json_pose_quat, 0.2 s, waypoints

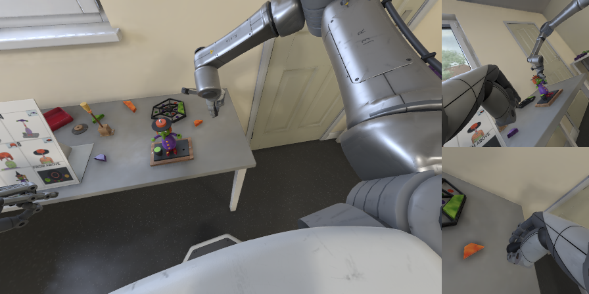R 673 -167 69, 0 0 -100, 84 -54 0, 22, tips 15 29 134, 26 65 135, 7 68 135, -11 45 61. L 402 354 142, 47 -62 -62, -43 45 -78, 0, tips 23 -48 87, 19 -52 134, 7 -47 80, -11 -44 71. Base. Camera 125 -21 552, 57 -19 -80, -31 -95 0
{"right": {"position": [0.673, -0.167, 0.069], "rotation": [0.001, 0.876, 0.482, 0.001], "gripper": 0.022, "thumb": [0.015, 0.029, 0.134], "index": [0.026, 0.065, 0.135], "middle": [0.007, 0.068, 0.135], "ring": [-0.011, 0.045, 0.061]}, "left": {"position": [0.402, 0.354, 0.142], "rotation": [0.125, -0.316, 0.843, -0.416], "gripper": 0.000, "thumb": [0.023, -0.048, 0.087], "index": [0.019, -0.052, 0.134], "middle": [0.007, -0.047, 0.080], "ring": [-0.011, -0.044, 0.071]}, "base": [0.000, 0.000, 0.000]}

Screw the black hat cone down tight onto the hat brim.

{"right": {"position": [0.659, -0.138, 0.113], "rotation": [0.002, 0.866, 0.501, 0.000], "gripper": 0.007, "thumb": [0.017, 0.047, 0.129], "index": [0.024, 0.058, 0.132], "middle": [0.006, 0.058, 0.131], "ring": [-0.011, 0.047, 0.060]}, "left": {"index": [0.018, -0.052, 0.134], "middle": [0.007, -0.047, 0.081]}}
